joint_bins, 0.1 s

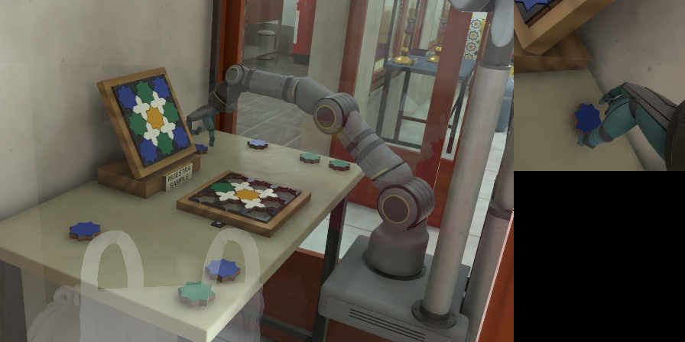R joints 13 46 -2 47 26 59 -45, 660 -73 30, 0 -1 -100, 92 39 0, 44, tips 13 0 105, 13 78 105, 5 36 62. Torso joints 338. Base. Camera -100 1164 533, 39 -84 -37, -89 -45 8

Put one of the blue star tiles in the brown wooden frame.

128 128 128 128 128 128 128 138 128 128 128 128 128 128 128 128 128 128 128 128 128
